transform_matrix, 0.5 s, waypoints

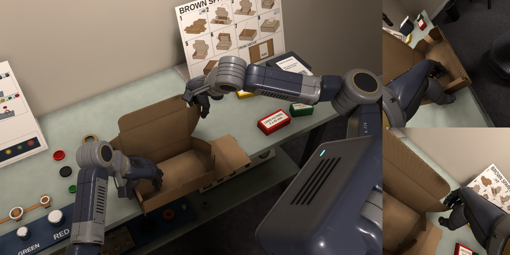R 599 -115 971, 0 0 -100, 100 5 0, 37, tips 15 21 124, 21 73 125, 4 73 125, -12 72 122, -28 75 110. L 524 111 821, 1 9 -100, 0 100 9, 63, tips 15 -8 124, 21 -86 126, 4 -86 125, -12 -86 122, -28 -88 109. Base. Camera -47 258 1758, 57 -31 -76, -50 -87 -2
right matrix: -0.053 0.999 0.002 0.599 0.999 0.053 0.001 -0.115 0.001 0.002 -1.000 0.971; gripper: 0.037; thumb: 0.015 0.021 0.124; index: 0.021 0.073 0.125; middle: 0.004 0.073 0.125; ring: -0.012 0.072 0.122; little: -0.028 0.075 0.110
left matrix: -1.000 -0.002 0.010 0.524 -0.001 0.996 0.091 0.111 -0.010 0.091 -0.996 0.821; gripper: 0.063; thumb: 0.015 -0.008 0.124; index: 0.021 -0.086 0.126; middle: 0.004 -0.086 0.125; ring: -0.012 -0.086 0.122; little: -0.028 -0.088 0.109
base: 0.000 0.000 0.000

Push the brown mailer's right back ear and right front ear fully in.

right matrix: -0.037 0.999 0.000 0.599 0.998 0.037 0.041 -0.157 0.041 0.002 -0.999 0.963; gripper: 0.057; thumb: 0.015 0.011 0.124; index: 0.021 0.083 0.125; middle: 0.004 0.083 0.125; ring: -0.012 0.084 0.122; little: -0.028 0.085 0.110
left matrix: -1.000 0.007 0.000 0.522 0.007 0.990 0.138 0.114 0.001 0.138 -0.990 0.806; gripper: 0.065; index: 0.022 -0.088 0.126; middle: 0.005 -0.088 0.126; little: -0.028 -0.089 0.110
